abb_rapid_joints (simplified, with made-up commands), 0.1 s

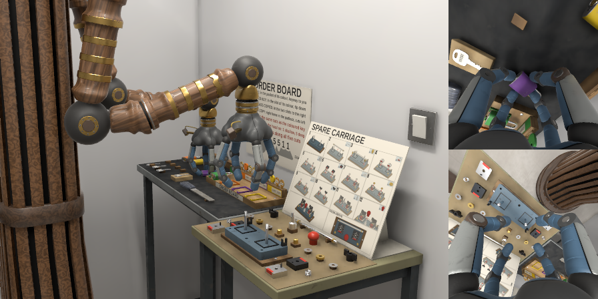R joints 13 -18 -1 130 0 -111 -97, 374 -303 184, 0 0 -100, 10 100 0, 78, tips 0 -49 179, 49 0 179, 0 48 179, -48 0 179. L joints 14 9 -2 80 0 -88 -118, 590 354 19, 0 0 -100, 27 96 0, 43, tips 0 32 179, 35 0 180, 0 -30 179, -32 1 180. Torso joints 679. Base. Camera -354 -1538 598, 46 86 -23, 88 -47 0
T_ROB_R: MoveAbsJ [13.3,-18.5,-0.8,129.6,-0.2,-111.0,-97.0], v10, fine, tool0;
T_ROB_R: g_MoveTo 77.6;
T_ROB_R: Set_thumb [0.0,-48.9,179.2];
T_ROB_R: Set_index [49.1,0.2,179.1];
T_ROB_R: Set_middle [0.4,48.3,179.2];
T_ROB_R: Set_ring [-48.3,-0.1,179.0];
T_ROB_L: MoveAbsJ [14.3,8.6,-2.1,79.5,0.2,-87.7,-117.8], v10, fine, tool0;
T_ROB_L: g_MoveTo 42.6;
T_ROB_L: Set_thumb [0.0,32.4,179.0];
T_ROB_L: Set_index [35.1,-0.3,179.6];
T_ROB_L: Set_middle [0.0,-29.7,179.2];
T_ROB_L: Set_ring [-32.0,0.6,179.8];
Set_torso [678.9];
Set_base [0.0,0.0,0.0];

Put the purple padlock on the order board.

T_ROB_R: g_MoveTo 78.4;
T_ROB_R: Set_thumb [0.0,-48.8,179.1];
T_ROB_R: Set_index [49.0,0.2,179.2];
T_ROB_R: Set_middle [0.4,48.6,179.3];
T_ROB_R: Set_ring [-48.3,0.0,179.2];
T_ROB_L: MoveAbsJ [14.3,8.6,-2.1,79.4,0.1,-87.8,-117.8], v10, fine, tool0;
T_ROB_L: g_MoveTo 41.9;
T_ROB_L: Set_thumb [0.0,32.9,178.5];
T_ROB_L: Set_index [34.4,0.0,179.2];
T_ROB_L: Set_middle [0.0,-28.7,179.2];
T_ROB_L: Set_ring [-22.9,0.0,179.0];
Set_base [0.0,-0.1,0.0];
